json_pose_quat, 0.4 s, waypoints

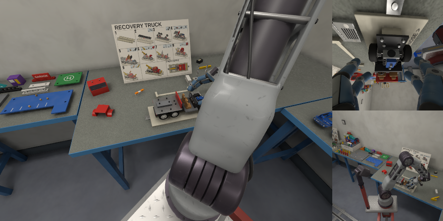R 520 -288 873, 30 63 -71, -90 43 0, 121, tips 18 -69 147, 18 68 147, -18 48 147, -18 -48 147. Base. Camera 299 134 1271, 48 -48 -73, -71 -70 0
{"arm": {"position": [0.520, -0.288, 0.873], "rotation": [0.319, -0.495, 0.782, 0.204], "gripper": 0.121, "thumb": [0.018, -0.069, 0.147], "index": [0.018, 0.068, 0.147], "middle": [-0.018, 0.048, 0.147], "ring": [-0.018, -0.048, 0.147]}, "base": [0.000, 0.000, 0.000]}

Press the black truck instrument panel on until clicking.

{"arm": {"position": [0.521, -0.288, 0.880], "rotation": [0.305, -0.499, 0.788, 0.193], "gripper": 0.114, "thumb": [0.018, -0.060, 0.147], "index": [0.018, 0.064, 0.147], "middle": [-0.018, 0.045, 0.147], "ring": [-0.018, -0.044, 0.147]}}
